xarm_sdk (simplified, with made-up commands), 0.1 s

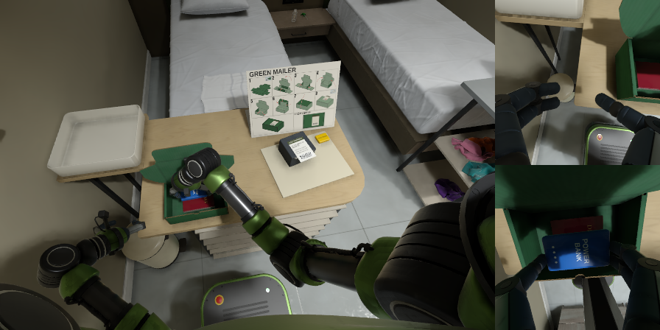R 476 122 113, 12 0 -99, 2 -100 0, 89, tips 0 -53 145, 12 53 147, -12 53 146. L 398 347 125, 64 7 -76, 4 -100 -6, 46, tips 0 33 130, 12 -31 130, -12 -31 131. Base. Head -10 58. Camera 101 -10 864, 52 -9 -85, -17 -98 0
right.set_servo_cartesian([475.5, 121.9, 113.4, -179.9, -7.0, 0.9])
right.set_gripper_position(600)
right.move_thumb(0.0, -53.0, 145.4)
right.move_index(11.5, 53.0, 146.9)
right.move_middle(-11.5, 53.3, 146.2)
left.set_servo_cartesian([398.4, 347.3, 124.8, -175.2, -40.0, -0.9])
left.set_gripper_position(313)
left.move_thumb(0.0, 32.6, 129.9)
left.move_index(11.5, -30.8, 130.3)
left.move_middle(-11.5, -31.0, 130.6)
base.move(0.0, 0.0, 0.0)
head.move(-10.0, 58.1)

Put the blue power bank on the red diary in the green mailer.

right.set_servo_cartesian([475.5, 121.5, 106.3, -179.9, -7.0, 0.9])
right.set_gripper_position(500)
right.move_thumb(0.0, -29.0, 144.5)
right.move_index(11.5, 34.1, 146.9)
right.move_middle(-11.5, 31.5, 146.2)
left.set_servo_cartesian([398.0, 347.0, 125.1, -175.1, -40.0, -1.0])
left.set_gripper_position(315)
left.move_thumb(0.0, 32.9, 130.2)
left.move_index(11.5, -31.0, 130.4)
left.move_middle(-11.5, -31.1, 130.8)
base.move(0.0, -0.1, 0.0)
head.move(-9.9, 58.1)
